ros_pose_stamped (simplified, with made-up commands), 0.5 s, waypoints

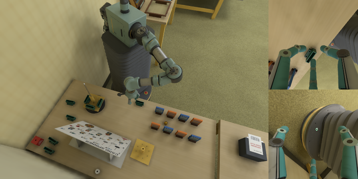R -78 -314 407, -12 48 -87, 42 82 39, 142, tips 0 -82 147, 71 41 147, -71 41 147. L 308 395 831, -3 -4 -100, 2 -100 4, 46, tips 0 31 147, 27 -16 147, -27 -16 146. Base. Camera 633 820 1820, -34 -41 -85, -76 65 -1
right_pose: {position: {x: -0.0778, y: -0.3136, z: 0.4071}, orientation: {x: -0.196, y: -0.947, z: -0.229, w: 0.112}}
right_gripper: {position: 0.1421}
right_thumb: {thumb_x: 0.0000, thumb_y: -0.0818, thumb_z: 0.1467}
right_index: {index_x: 0.0707, index_y: 0.0408, index_z: 0.1467}
right_middle: {middle_x: -0.0707, middle_y: 0.0408, middle_z: 0.1467}
left_pose: {position: {x: 0.3082, y: 0.3952, z: 0.8309}, orientation: {x: 1.000, y: 0.011, z: -0.017, w: 0.019}}
left_gripper: {position: 0.0460}
left_thumb: {thumb_x: 0.0000, thumb_y: 0.0311, thumb_z: 0.1465}
left_index: {index_x: 0.0269, index_y: -0.0156, index_z: 0.1468}
left_middle: {middle_x: -0.0265, middle_y: -0.0156, middle_z: 0.1465}
base: {forward: 0.0000, left: 0.0000, turn_left: 0.000}

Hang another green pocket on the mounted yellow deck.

right_pose: {position: {x: -0.0777, y: -0.3132, z: 0.4073}, orientation: {x: -0.197, y: -0.947, z: -0.228, w: 0.112}}
right_middle: {middle_x: -0.0707, middle_y: 0.0408, middle_z: 0.1468}
left_pose: {position: {x: 0.2921, y: 0.4004, z: 0.8300}, orientation: {x: 0.954, y: -0.301, z: -0.005, w: 0.012}}
left_gripper: {position: 0.0456}
left_thumb: {thumb_x: 0.0000, thumb_y: 0.0312, thumb_z: 0.1465}
left_index: {index_x: 0.0264, index_y: -0.0154, index_z: 0.1467}
left_middle: {middle_x: -0.0266, middle_y: -0.0157, middle_z: 0.1464}
base: {forward: 0.0000, left: 0.0001, turn_left: 0.000}
